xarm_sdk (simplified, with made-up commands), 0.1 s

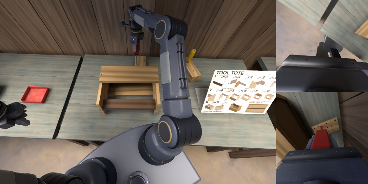R 644 -332 216, 0 1 -100, 73 -69 0, 42. L 388 321 282, 0 0 -100, 0 -100 0, 0. Base. Head -27 61. Camera 33 -31 827, 43 -22 -87, -46 -89 0
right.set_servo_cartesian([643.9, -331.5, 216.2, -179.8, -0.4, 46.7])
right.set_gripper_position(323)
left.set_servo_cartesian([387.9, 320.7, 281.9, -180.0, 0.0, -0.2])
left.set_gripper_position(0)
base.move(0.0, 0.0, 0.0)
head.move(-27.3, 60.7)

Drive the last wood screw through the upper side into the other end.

right.set_servo_cartesian([643.7, -332.3, 221.2, -179.8, -0.4, 46.7])
right.set_gripper_position(245)
left.set_servo_cartesian([388.0, 320.8, 281.8, -180.0, -0.1, -0.2])
base.move(0.1, -0.1, 0.0)
head.move(-27.2, 60.6)
